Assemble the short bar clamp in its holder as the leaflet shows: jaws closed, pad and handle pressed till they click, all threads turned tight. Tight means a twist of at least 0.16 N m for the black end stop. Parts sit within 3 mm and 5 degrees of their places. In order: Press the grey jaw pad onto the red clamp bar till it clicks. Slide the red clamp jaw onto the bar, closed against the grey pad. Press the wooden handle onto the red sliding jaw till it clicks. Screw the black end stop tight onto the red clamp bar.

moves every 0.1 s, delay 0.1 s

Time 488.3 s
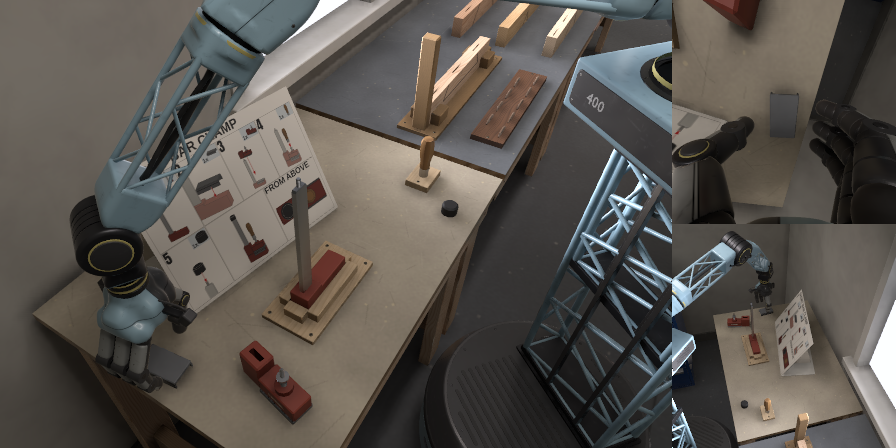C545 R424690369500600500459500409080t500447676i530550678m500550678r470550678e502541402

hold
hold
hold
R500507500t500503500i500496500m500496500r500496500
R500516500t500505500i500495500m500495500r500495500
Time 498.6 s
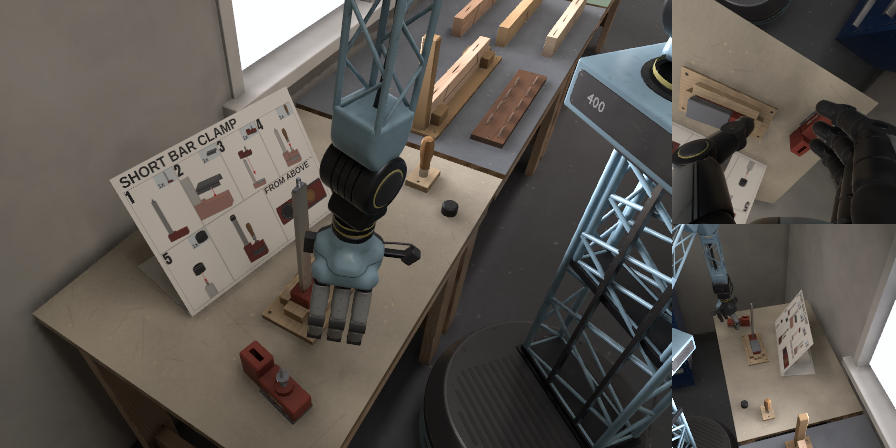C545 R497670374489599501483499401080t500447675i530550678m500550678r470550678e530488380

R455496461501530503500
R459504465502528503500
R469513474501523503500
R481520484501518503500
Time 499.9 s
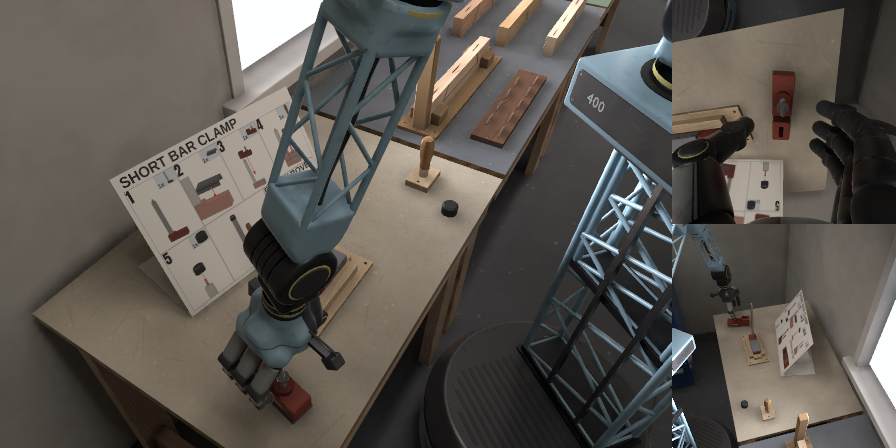C545 R476676355486598511432498427080t500447675i530550678m500550678r470550678e531501355

R500523500t500505500i500495500m500495500r500495500
R500530500500501500500t500505500i500495500m500495500r500495500
R500535501t500505500i500495500m500495500r500495500
R500534501t500505500i500495500m500495500r500495500
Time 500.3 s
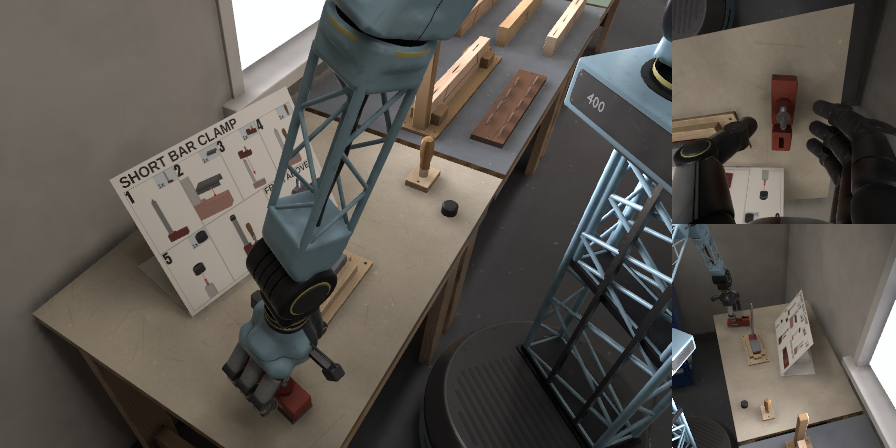C545 R476685355486598511431498428070t500452675i530545678m500545678r470545678e527509353

R500529501t500505500i500495500m500495500r500495500
R500523501t500505500i500495500m500495500r500495500
R501515501t500504500i500495500m500495500r500495500
R500509500t500505500i500495500m500495500r500495500
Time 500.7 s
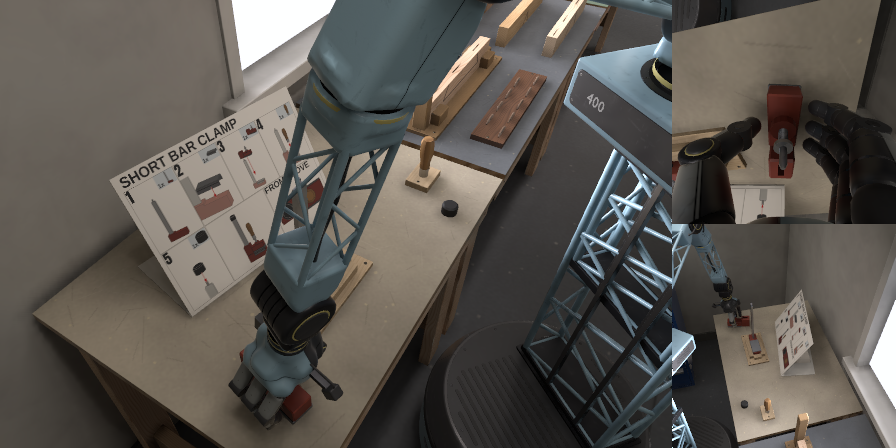C545 R476698356487599511431499428059t500457675i530539678m500539678r470539678e523520351

R500504500t500504500i500495500m500495500r500495500
Rt500504500i500495500m500495500r500495500
Rt500504500i500495500m500495500r500495500
Rt500504500i500495500m500495500r500495500
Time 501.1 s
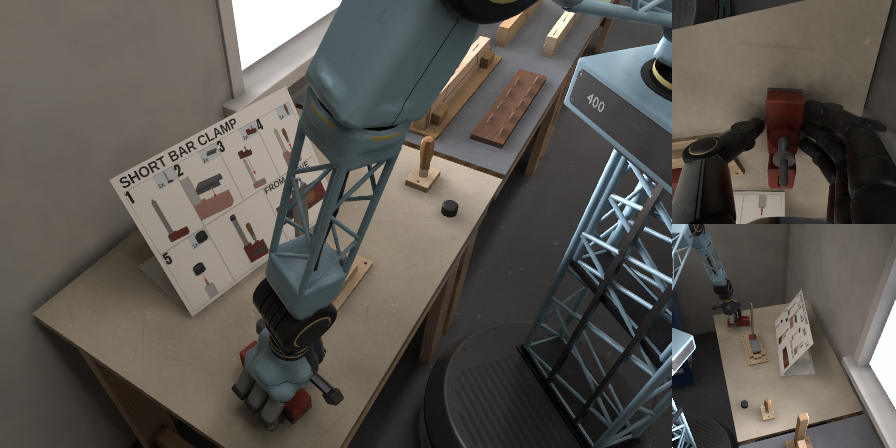C545 R477701356486598511431498428049t500462676i530534678m500533678r470533678e523522350

Rt500504500i500495500m500495500r500495500
Rt500504500i500495500m500495500r500495500
Rt500504500i500501500m500501500r500500499
Rt500505499i500498499m500497499r500497499
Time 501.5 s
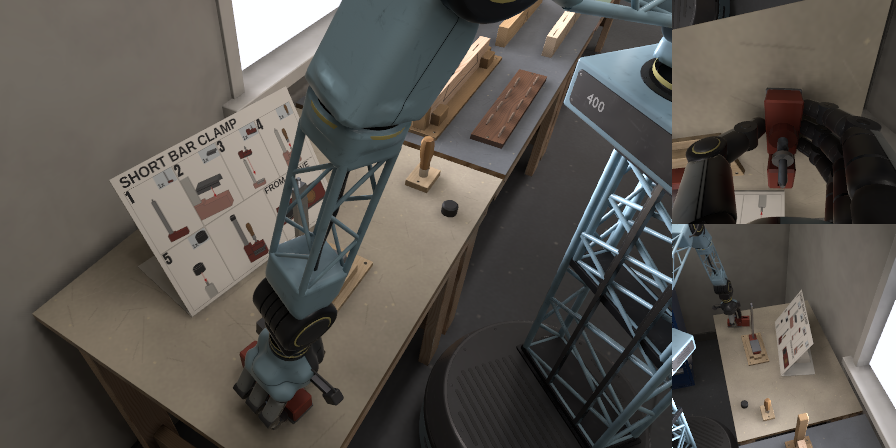C545 R476701356486598511431498428040t500465676i530528678m500528678r470529678e523522350

Rt500516495i500491497m500491497r500491497
Rt500527490i500484495m500484495r500484495
Rt500530489i500483495m500483495r500482495
Rm500483495
R500498500t500529489
R500493500
R501486500
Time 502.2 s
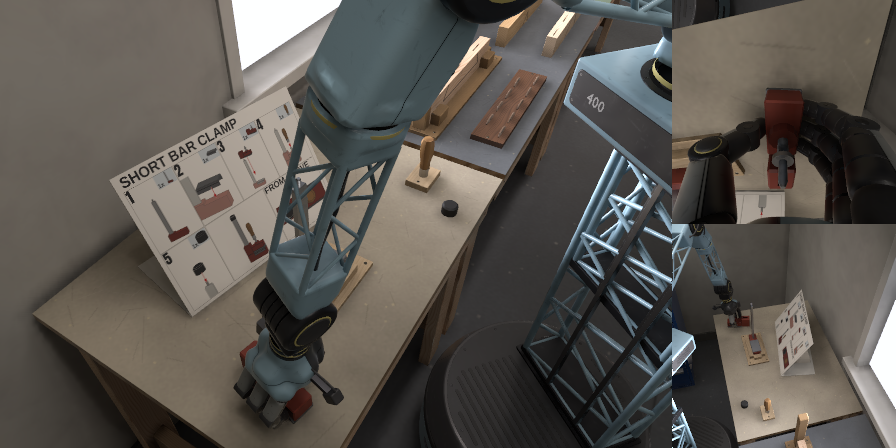C545 R477701356486598511431498428036t500468675i530527677m500527678r470528678e523522350

R504473501500499500500
R508460503500496500500
R518451508500490500500
R529449512500486500500
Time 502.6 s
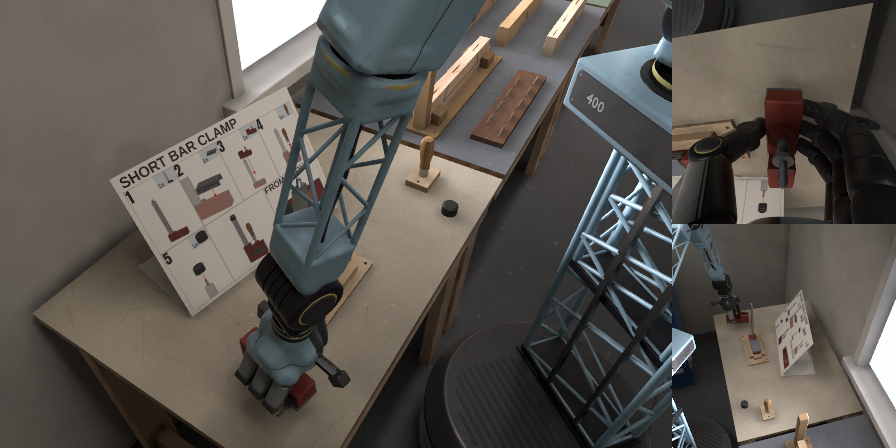C545 R479688357486599510434498425036t500468675i530527677m500527678r470528678e526512353

R537450515501482500500
R542452516501479500500
R545455518501477500500
R545457520500476499500
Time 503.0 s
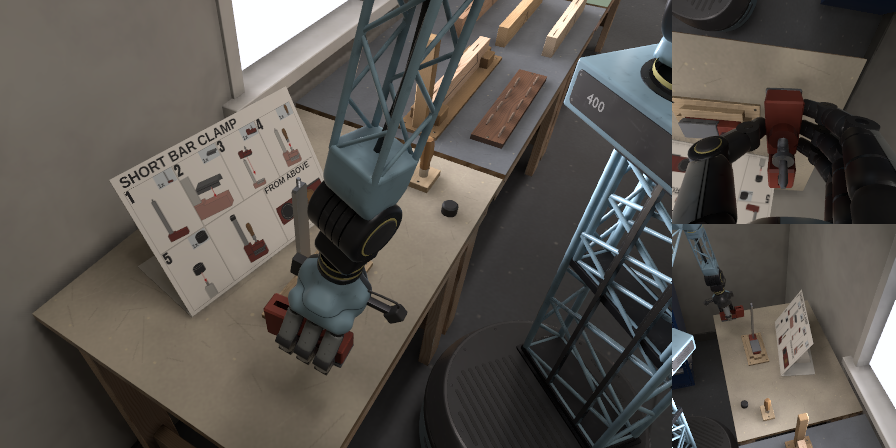C545 R495667363483598505458498409036t500468675i530527677m500527678r470528678e537490359

R542458522500475499500
R536458524501475499500
R526464522501479499500
R514472518500484500500
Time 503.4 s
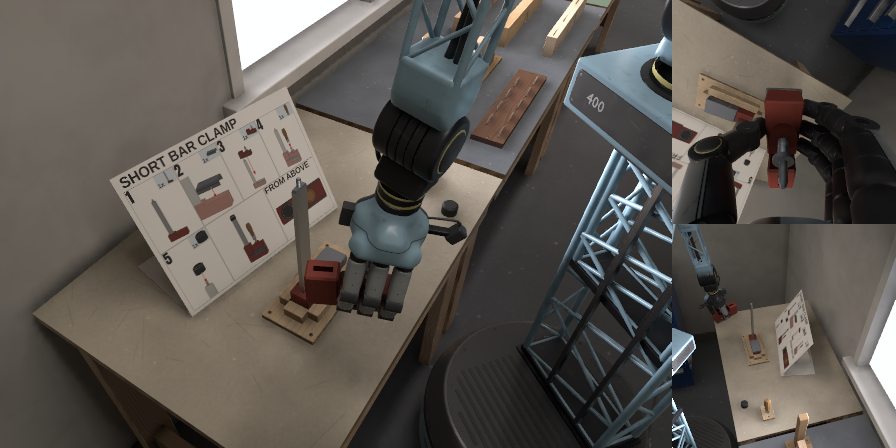C545 R512650372482598499493498400036t500468675i530527677m500527678r470528678e550471372

R507477517500486500500
R507477516501486499500
R506478515501488499500
R502482514500490500500
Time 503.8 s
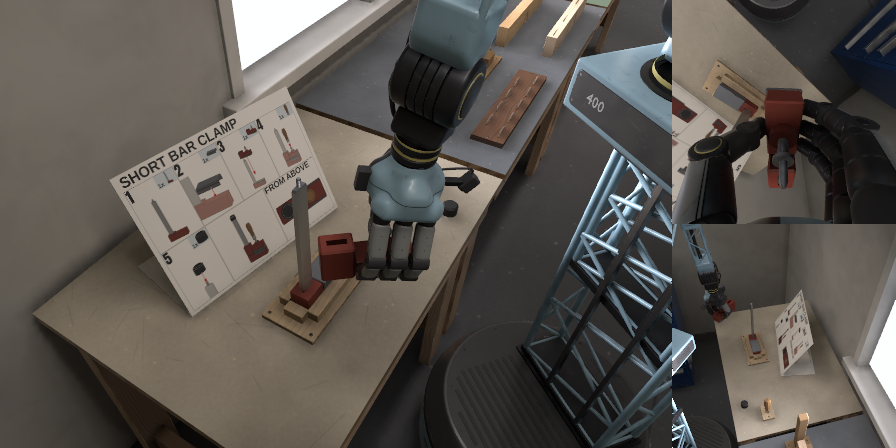C545 R515640379483598496515499401036t500468675i530527677m500527678r470528678e557461388

R498485512499491500500
R497486511500492500500e507493536
R497484512500492500500e509493534
R498484512500491500500e510494533
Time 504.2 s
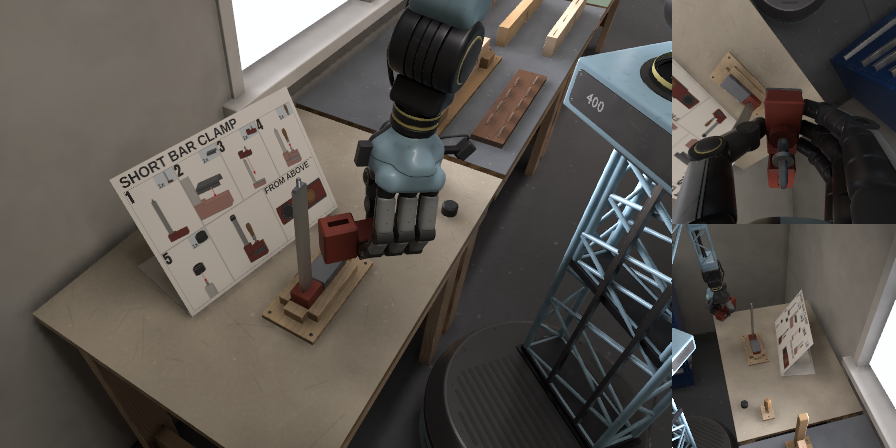C545 R515633384484599494528499404036t500468675i530527677m500527678r470528678e560456404

R498485512499492500500e512495532
R496485512499492500500e512497531
R494485513500491500500e511497531
R492485513500491500500e511498529
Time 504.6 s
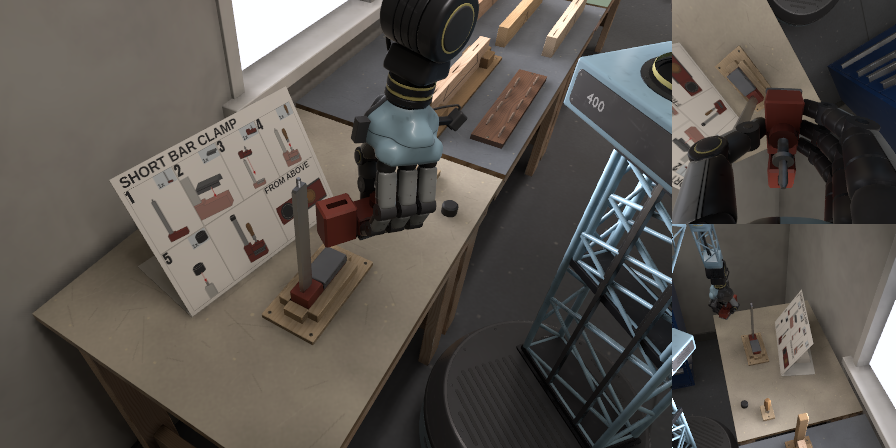C545 R514627390485599492540499408036t500468675i530527677m500527678r470528678e565453417

R492485514499492500500e511498526
R492485513499492500500e512497523
R492484513500492500500e512498520
R490483516500490500500e513498520
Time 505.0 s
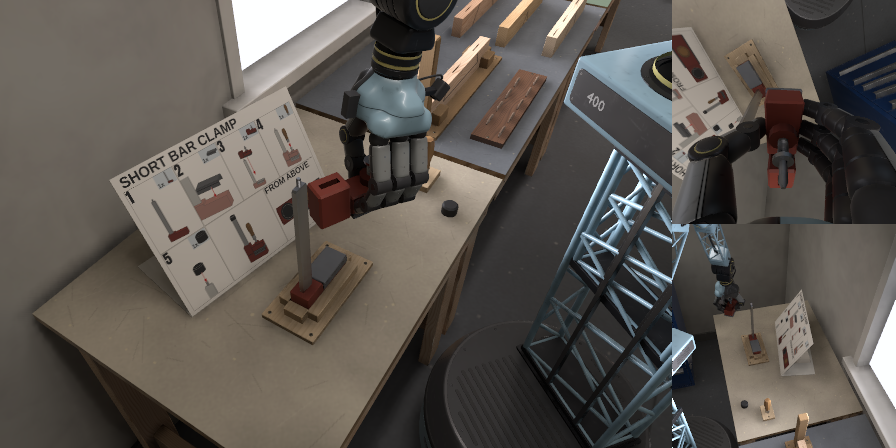C545 R510621395487599490551498414036t500468675i530527677m500527678r470528678e570452428

R484479521499487501500e515498520
R481476525499485500500e515498519
R479476526500484500500
R477478528500482500500
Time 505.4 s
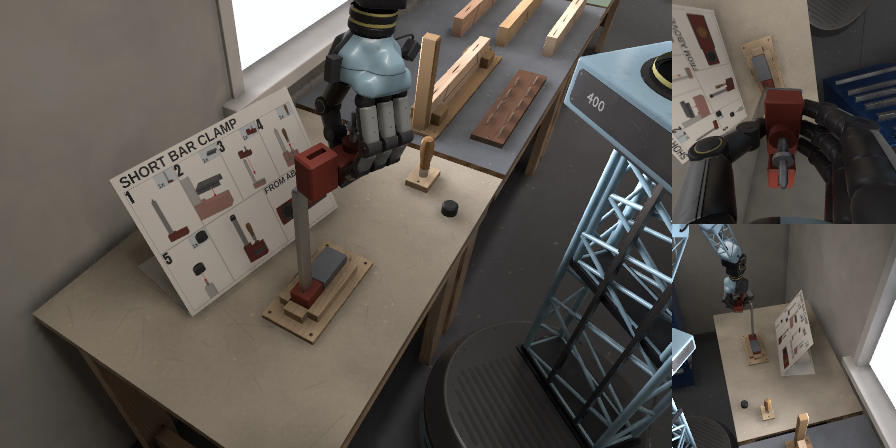C545 R503612404489599487567498426036t500468675i530527677m500527678r470528678e575451436

R475482531499481500500
R479495528499484500500
R484511520500489501500
R492516509500494501500
